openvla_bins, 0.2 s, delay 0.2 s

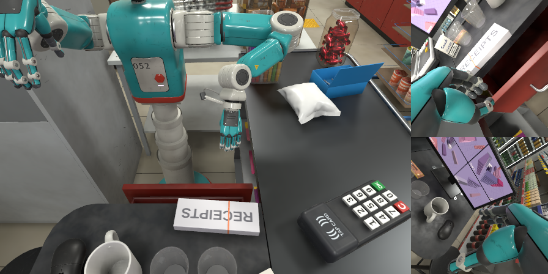R -213 -95 321, 4 69 72, -2 72 -69, 63, tips 10 -8 81, 14 69 82, 3 70 83, -8 70 80, -19 69 68. L 45 14 609, -7 66 75, 3 -75 66, 12, tips 10 -22 80, 14 -43 82, 3 -46 82, -8 -48 80, -18 -49 72. Camera 1359, -4 -69 -72

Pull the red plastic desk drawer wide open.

128 128 128 128 128 128 255 128 128 128 128 128 128 128 128 128 128 128 128 128 128 128 110 150 152 107 111 135 91 128 128 128 128 128 128 128 128 128 128 128 128 128 128 128
